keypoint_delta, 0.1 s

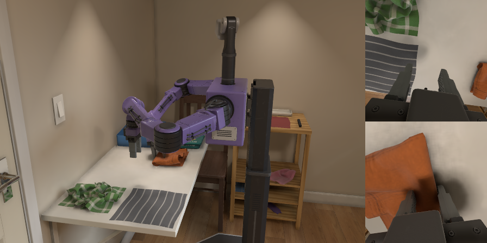R -125 728 1655, 17 98 -4, -96 18 20, 43. L -209 582 1364, 0 100 0, 21 0 98, 51. Base. Camera 1526, 0 31 95, 100 0 0

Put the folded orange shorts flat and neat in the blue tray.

R499501500504497499514500497 L500500500 B500500500
